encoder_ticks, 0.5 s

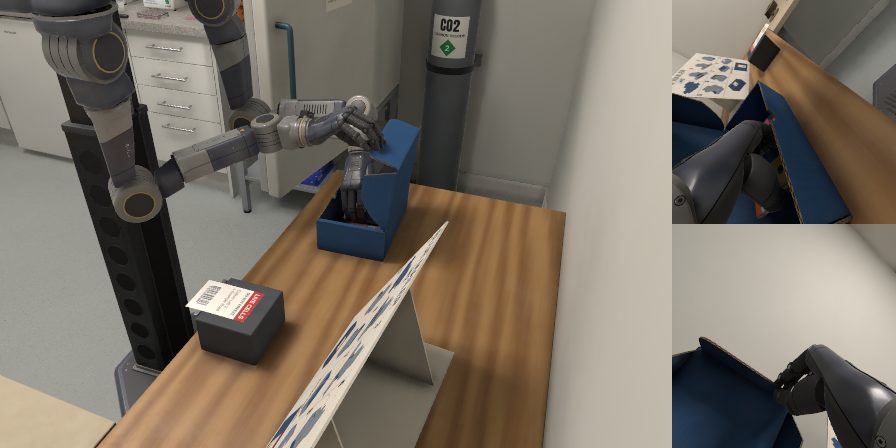R joints -82 9 36 92 -99 -45 85, 513 45 1039, 89 -1 -46, 46 0 89, 0, tips 16 40 124, 22 53 126, 4 53 125, -12 53 122, -28 48 109. L joints 18 14 -16 84 42 -86 -94, 453 123 817, 22 -1 -98, 0 100 -1, 73, tips 13 -3 124, 19 -91 124, 4 -92 125, -13 -93 121, -27 -93 108. Torso joints 640. Base. Camera 763 -920 1507, -28 78 -56, 94 33 -1
1117,2156,2455,3099,923,1536,3013,0,16,40,124,22,53,126,4,53,125,-12,53,122,-28,48,109,2249,2204,1864,3001,2521,1068,974,73,13,-3,124,19,-91,124,4,-92,125,-13,-93,121,-27,-93,108,640,0,0,2048

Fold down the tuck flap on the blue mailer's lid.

1148,2137,2429,2999,729,1505,3239,0,18,62,115,20,36,119,4,49,122,-12,51,121,-27,48,109,2243,2203,1858,2984,2501,1084,976,74,15,-3,124,21,-91,125,4,-92,125,-13,-92,121,-28,-95,108,639,0,0,2048
